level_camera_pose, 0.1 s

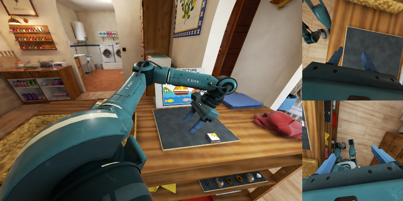R 392 45 -92, 0 100 0, 55 0 -84, 110. L 172 320 339, -44 90 -2, -7 -1 100, 58. Base. Head 57 30. Camera 443, 0 50 87, 100 0 0
R598511227500600500555500416110 L543580335456590498493499600058 B500500500 E500500

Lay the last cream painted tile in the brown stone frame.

B506498499
